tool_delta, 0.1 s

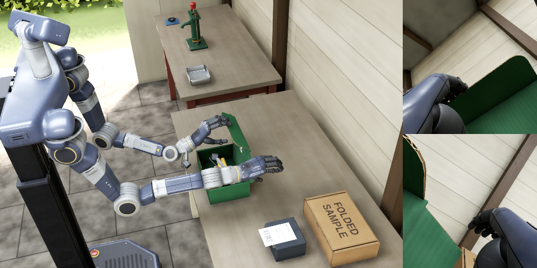R 160 1116 1155, 64 72 28, 71 -69 16, 78, tips 15 0 124, 21 93 125, 4 93 125, -13 94 122, -27 93 108. L 14 1077 1350, 95 22 21, -21 98 -5, 72, tips 15 -4 125, 21 -93 125, 4 -90 126, -13 -92 122, -28 -94 108. Base. Camera 1314, -5 62 78, 100 8 0

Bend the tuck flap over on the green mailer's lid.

R500501503500500500499t500501500i500499500m500499500r500500500l500502500 L506524492482500500495t499500500i500509501m500501500r500504500l500506502 B500500500
